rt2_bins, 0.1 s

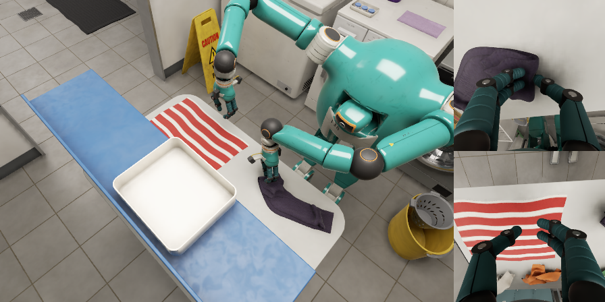R 393 -394 973, 0 0 -100, 1 100 0, 24, tips 0 -21 145, 12 20 147, -12 20 147. L 426 -121 842, 12 21 -97, -47 -85 -24, 13, tips 0 15 145, 12 -15 147, -12 -15 147. Base. Camera 929 112 1809, -41 -37 -83, -69 72 2

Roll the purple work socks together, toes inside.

0 128 128 128 128 128 128 206 128 128 128 128 128 128 128 128 128 128 129 128 128 128 128 247 128 127 128 128 129 128 128 129 128 128 128 128
